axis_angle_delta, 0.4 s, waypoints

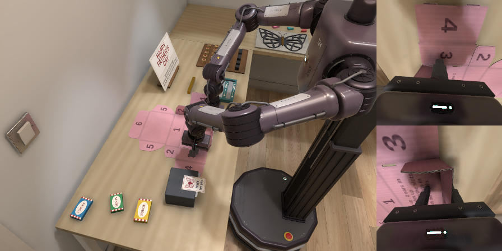R 436 -35 16, -3 16 -99, -100 -1 3, 47. L 476 125 24, -1 -17 -98, 100 -6 0, 0. Base. Camera 393 814 939, 12 -67 -74, -98 -20 2

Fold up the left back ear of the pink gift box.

right position: 0.0 0.0 -1.0; rotation: 0.31 0.94 0.15 1.2; gripper: 4.8
left position: 5.8 3.6 0.5; rotation: 0.26 -0.13 -0.96 22.2
base: 0.0 0.0 0.0
